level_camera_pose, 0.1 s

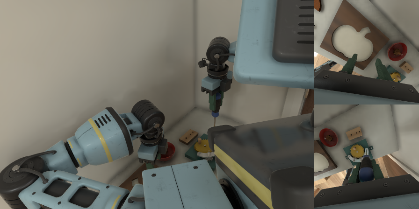R 168 497 708, 1 100 1, 76 -1 65, 29. L -63 578 517, -1 100 9, 28 -9 96, 54. Base. Camera 695, -5 56 83, 100 9 0
R542624427501600501576499565029 L484644379499600509528491596054 B500500500

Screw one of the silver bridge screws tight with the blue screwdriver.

R542624427500600501535499594000
